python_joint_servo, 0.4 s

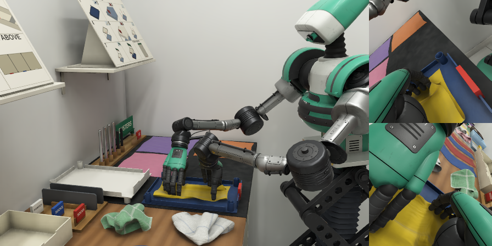R joints 47 15 -42 75 60 -71 -43, 537 -6 21, 1 0 -100, 26 96 0, 75, tips 15 1 124, 21 91 125, 4 91 125, -13 87 122, -27 89 109. L joints 57 35 -69 93 92 -67 -60, 417 24 21, -1 -1 -100, 27 96 -2, 75, tips 15 -2 124, 21 -90 125, 4 -94 125, -13 -90 121, -27 -91 109. Torso joints 269. Base. Camera 582 1177 556, -5 -97 -25, -100 5 0
right.servo_j([0.812, 0.267, -0.728, 1.316, 1.055, -1.237, -0.749])
right.gripper.move(0.075)
right.move_thumb(0.015, 0.001, 0.124)
right.move_index(0.021, 0.091, 0.125)
right.move_middle(0.004, 0.091, 0.125)
right.move_ring(-0.013, 0.087, 0.122)
right.move_little(-0.027, 0.089, 0.109)
left.servo_j([0.993, 0.617, -1.203, 1.626, 1.600, -1.172, -1.052])
left.gripper.move(0.075)
left.move_thumb(0.015, -0.002, 0.124)
left.move_index(0.021, -0.090, 0.125)
left.move_middle(0.004, -0.094, 0.125)
left.move_ring(-0.013, -0.090, 0.121)
left.move_little(-0.027, -0.091, 0.109)
torso.move(0.269)
base.move(0.000, 0.000, 0.000)

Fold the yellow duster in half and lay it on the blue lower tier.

right.servo_j([0.806, 0.273, -0.728, 1.307, 1.058, -1.236, -0.761])
right.gripper.move(0.094)
right.move_thumb(0.015, -0.007, 0.124)
right.move_index(0.021, 0.101, 0.125)
right.move_middle(0.004, 0.101, 0.125)
right.move_ring(-0.013, 0.095, 0.122)
right.move_little(-0.027, 0.095, 0.107)
left.servo_j([1.000, 0.611, -1.226, 1.616, 1.609, -1.157, -1.054])
left.gripper.move(0.095)
left.move_thumb(0.016, 0.009, 0.123)
left.move_index(0.021, -0.097, 0.125)
left.move_middle(0.004, -0.105, 0.125)
left.move_ring(-0.013, -0.097, 0.121)
left.move_little(-0.028, -0.097, 0.107)
